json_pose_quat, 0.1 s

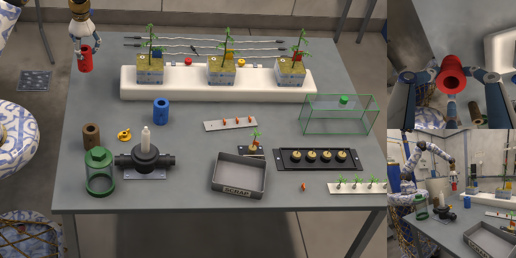R 397 359 157, 1 0 -100, 61 -80 1, 44, tips 0 -30 145, 25 15 146, -25 15 146. Base. Camera 401 -1164 1326, 20 67 -72, 98 -19 9
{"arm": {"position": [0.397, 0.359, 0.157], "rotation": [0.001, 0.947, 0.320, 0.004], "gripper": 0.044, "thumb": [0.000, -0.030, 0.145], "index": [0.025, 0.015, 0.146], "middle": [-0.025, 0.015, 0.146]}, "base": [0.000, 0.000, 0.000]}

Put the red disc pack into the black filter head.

{"arm": {"position": [0.408, 0.329, 0.187], "rotation": [0.002, 0.948, 0.320, 0.002], "gripper": 0.029, "thumb": [0.000, 0.000, 0.131], "index": [-0.010, -0.006, 0.123], "middle": [0.011, -0.007, 0.122]}}
